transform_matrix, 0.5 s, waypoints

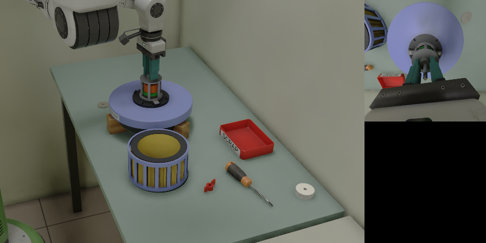R 321 489 191, 0 0 -100, -75 67 0, 26. Base. Camera 760 -981 998, -18 82 -54, 97 24 3
matrix: -0.666 -0.746 0.001 0.321 -0.746 0.666 0.001 0.489 -0.001 0.000 -1.000 0.191; gripper: 0.026
base: 0.000 0.000 0.000

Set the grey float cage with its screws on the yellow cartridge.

matrix: -0.665 -0.746 0.001 0.326 -0.746 0.665 0.001 0.476 -0.001 0.000 -1.000 0.346; gripper: 0.016
